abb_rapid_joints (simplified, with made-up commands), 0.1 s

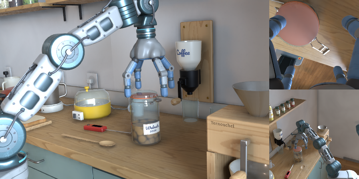R joints -22 42 36 36 0 106 91, 640 -94 197, 3 -1 -100, -37 -93 0, 142, tips 0 -81 158, 80 0 158, 0 80 157, -80 0 158. Torso joints 537. Camera -124 -701 389, 74 65 -20, 65 -76 -6
MoveAbsJ [-22.1,42.3,36.2,36.5,-0.2,105.7,91.4], v10, fine, tool0;
g_MoveTo 141.7;
Set_thumb [0.0,-80.6,157.6];
Set_index [80.0,0.0,157.9];
Set_middle [0.0,80.1,157.4];
Set_ring [-80.1,0.0,157.8];
Set_torso [537.1];

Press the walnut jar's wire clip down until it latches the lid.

MoveAbsJ [-20.9,37.2,37.3,33.7,-0.1,107.4,95.3], v300, fine, tool0;
g_MoveTo 142.7;
Set_thumb [0.0,-81.1,157.6];
Set_index [80.0,0.0,157.8];
Set_middle [0.0,80.8,157.4];
Set_ring [-80.5,0.0,157.7];
